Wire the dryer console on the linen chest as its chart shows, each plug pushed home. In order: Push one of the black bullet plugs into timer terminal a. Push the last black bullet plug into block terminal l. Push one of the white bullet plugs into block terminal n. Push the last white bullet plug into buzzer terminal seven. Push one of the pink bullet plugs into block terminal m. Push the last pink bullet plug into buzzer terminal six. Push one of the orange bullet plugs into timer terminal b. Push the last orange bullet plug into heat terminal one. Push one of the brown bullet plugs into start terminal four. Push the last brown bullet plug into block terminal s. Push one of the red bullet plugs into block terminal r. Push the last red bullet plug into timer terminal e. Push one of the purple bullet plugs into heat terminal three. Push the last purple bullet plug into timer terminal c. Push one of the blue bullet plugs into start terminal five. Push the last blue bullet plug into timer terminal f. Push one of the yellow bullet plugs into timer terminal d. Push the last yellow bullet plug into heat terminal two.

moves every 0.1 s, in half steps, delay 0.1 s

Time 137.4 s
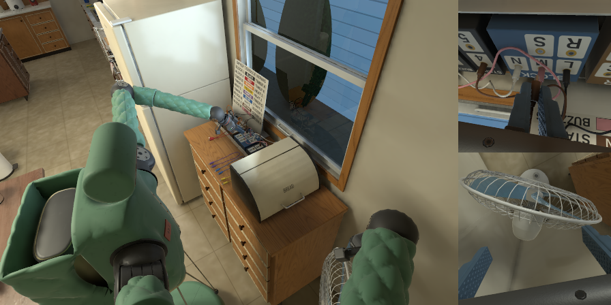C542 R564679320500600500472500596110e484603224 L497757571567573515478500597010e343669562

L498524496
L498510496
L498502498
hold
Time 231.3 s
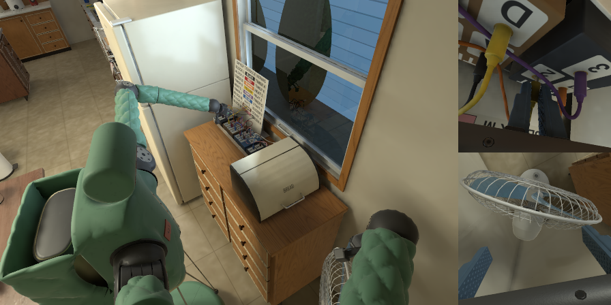C542 R564679320500600500472500596110e484603224 L477766633543571555420501560011e347670564

L498516498
L498520498
hold
hold
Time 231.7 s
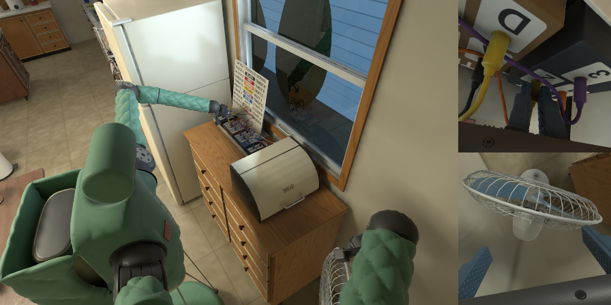C542 R564679320500600500472500596110e484602224 L477768633543571556420501560011e348671564

hold
L498504498
L498496498
hold
hold
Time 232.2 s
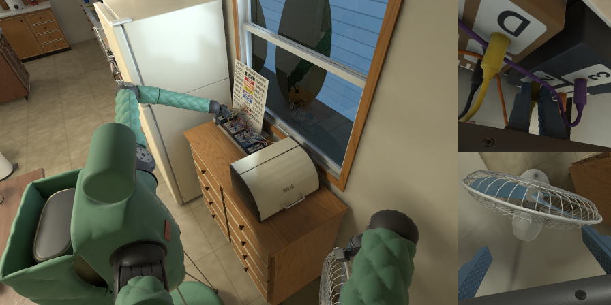C542 R564679320500600500472500596110e484603224 L477768633543571556420501560010e348670564

hold
hold
L498494498500500500514
hold
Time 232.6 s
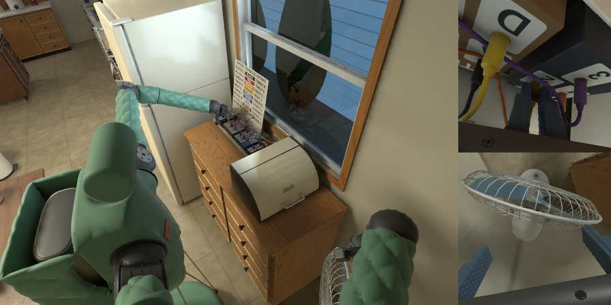C542 R564679320500600500472500596110e484603224 L477768633543571555420501560010e348670564

hold
hold
hold
hold
L489478487
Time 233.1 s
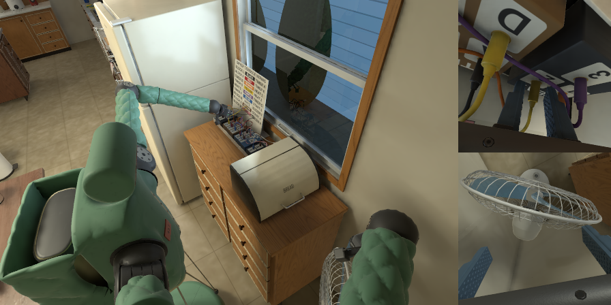C542 R564679320500600500472500596110e484603224 L477768633543572555420501560024e348670564

L480460475
L469442454500506500500
L462438435498512502500
L453438419498516502500e444442470
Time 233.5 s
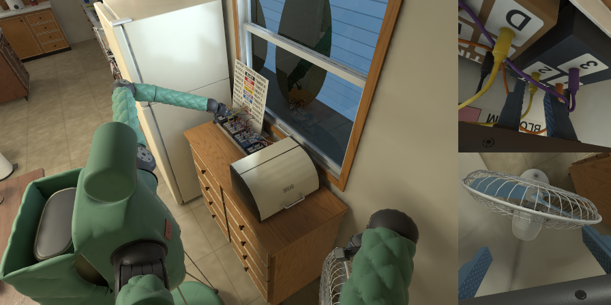C542 R564679320500600500472500596110e483603224 L474761629543572555421501561024e343664562

L450446407498518502500e444440466
L450456401500518502500
L450460399500518502500
L450462397498520502500
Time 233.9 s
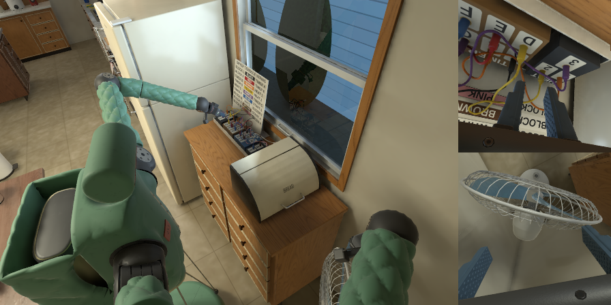C542 R564679320500600500472500596110e484603224 L464751611548573549429500570024e331650555

L448464397498520502500
L449462395498520502500
L448462397498520502500
L450464401498518502500
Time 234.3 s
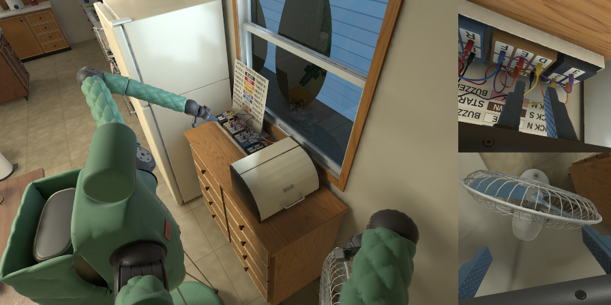C542 R564679320500600500472500596110e484603224 L454743591553573542438500579024e319636544

L456468407498516500500
L463472422498514500500
L470478438498512502500
L480488463
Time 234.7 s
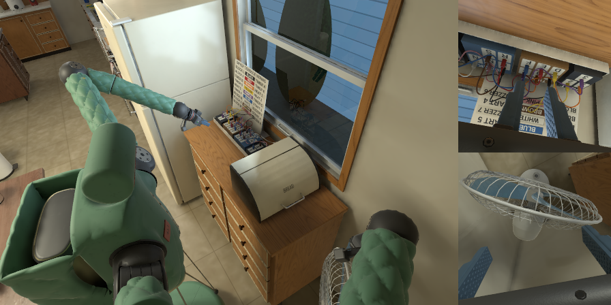C542 R564679320500600500472500596110e484603224 L445737572557574535448500585024e311625533

L491494483
hold
hold
hold
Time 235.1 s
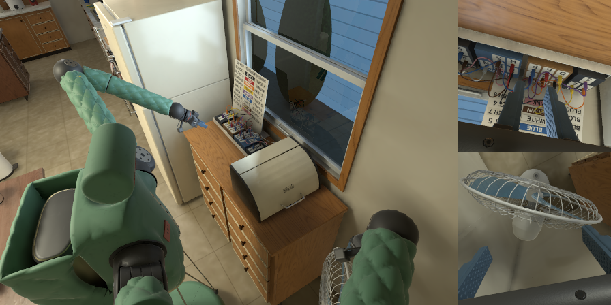C542 R564679320500600500472500596110e484603225 L443735567558575533450500587024e310621530

hold
hold
L498498498
hold
hold
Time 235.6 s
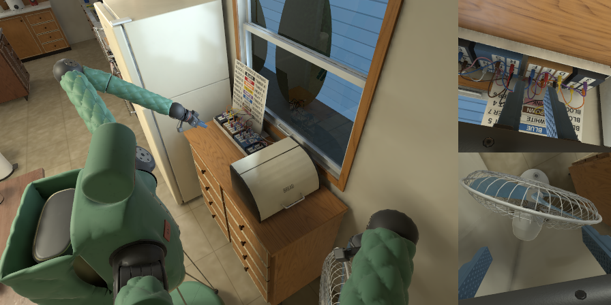C542 R564679320500600500472500596110e484603224 L442736568558575533450500587024e310621530

hold
hold
hold
hold
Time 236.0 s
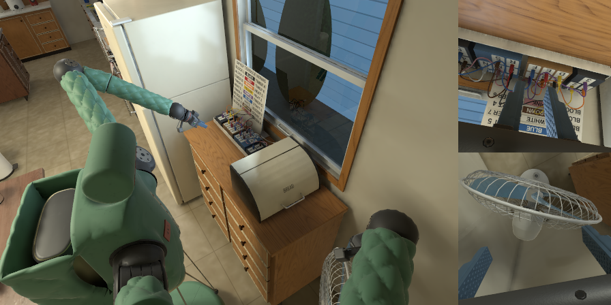C542 R564679320500600500472500596110e484603224 L442736568558575533450500587024e310621530

hold
hold
hold
hold
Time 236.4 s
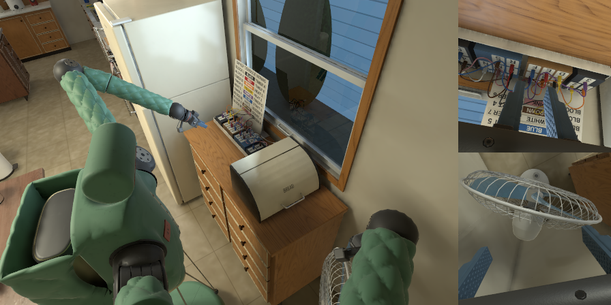C542 R564679320500600500472500596110e484603224 L442736568558575533450500587024e310621530

done
